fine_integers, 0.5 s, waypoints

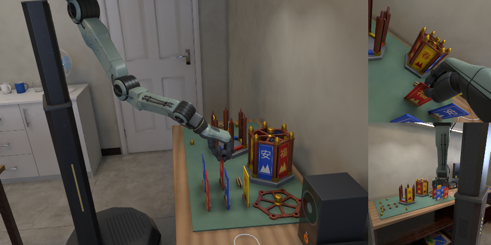R 457 -555 152, 7 -3 -100, 92 -39 8, 0, tips 20 47 148, 31 64 150, 8 65 149, -14 48 76. Base. Camera -105 -1520 774, 36 85 -38, 91 -41 -7
45683,-55501,15164,25710,16920,700,0,1966,4736,14819,3150,6385,15004,824,6515,14909,-1358,4845,7575,0,0,0

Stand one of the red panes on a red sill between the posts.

45838,-54658,21500,25909,16571,682,0,2252,7202,13803,2850,5212,14537,703,5429,14424,-1359,4971,6980,2,0,0
